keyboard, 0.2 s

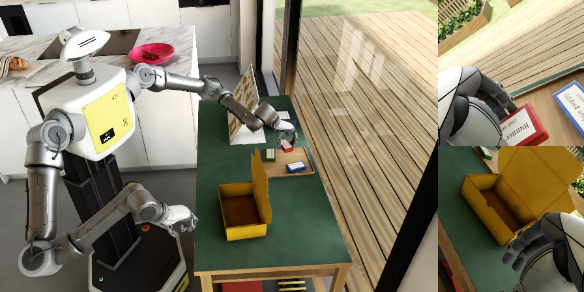R -182 979 785, 0 100 0, 86 0 52, 35, tips 14 25 134, 25 76 136, 6 76 135, -11 43 71. L 273 1059 1346, 0 100 0, -95 0 -31, 44, tips 14 -21 134, 25 -81 135, 7 -81 135, -11 -46 60. Base. Camera 1967, -3 61 79, 100 5 0

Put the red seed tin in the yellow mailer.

L> a37 r11 s17 x15 thumb 0 1 0 index 0 -1 1 middle 0 -1 0
